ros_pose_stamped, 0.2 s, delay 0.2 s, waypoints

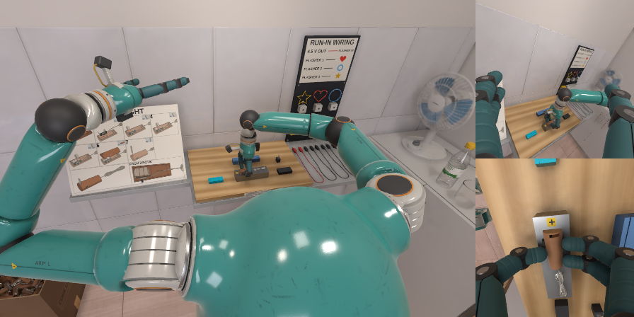R 539 -64 50, 0 0 -100, 100 -4 0, 16, tips 0 -17 129, 12 16 130, -12 16 130. L 389 220 487, 76 -65 -7, -61 -74 29, 126, tips 0 75 145, 12 -74 147, -12 -74 147. Base. Camera -226 194 731, 76 -22 -61, -24 -97 5
right_pose: {position: {x: 0.5390, y: -0.0641, z: 0.0503}, orientation: {x: 0.721, y: 0.693, z: 0.001, w: 0.001}}
right_gripper: {position: 0.0162}
right_thumb: {thumb_x: 0.0000, thumb_y: -0.0171, thumb_z: 0.1292}
right_index: {index_x: 0.0115, index_y: 0.0159, index_z: 0.1304}
right_middle: {middle_x: -0.0115, middle_y: 0.0164, middle_z: 0.1301}
left_pose: {position: {x: 0.3895, y: 0.2203, z: 0.4866}, orientation: {x: 0.717, y: -0.149, z: 0.597, w: 0.329}}
left_gripper: {position: 0.1261}
left_thumb: {thumb_x: 0.0000, thumb_y: 0.0752, thumb_z: 0.1454}
left_index: {index_x: 0.0115, index_y: -0.0741, index_z: 0.1465}
left_middle: {middle_x: -0.0115, middle_y: -0.0741, middle_z: 0.1465}
base: {forward: 0.0000, left: 0.0000, turn_left: 0.000}

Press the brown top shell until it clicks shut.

right_pose: {position: {x: 0.5391, y: -0.0642, z: 0.0562}, orientation: {x: 0.709, y: 0.705, z: 0.000, w: 0.003}}
right_gripper: {position: 0.0175}
right_thumb: {thumb_x: 0.0000, thumb_y: -0.0172, thumb_z: 0.1291}
right_index: {index_x: 0.0115, index_y: 0.0161, index_z: 0.1304}
right_middle: {middle_x: -0.0115, middle_y: 0.0165, middle_z: 0.1300}
left_pose: {position: {x: 0.3892, y: 0.2198, z: 0.4871}, orientation: {x: 0.716, y: -0.149, z: 0.599, w: 0.327}}
base: {forward: 0.0001, left: -0.0003, turn_left: 0.000}
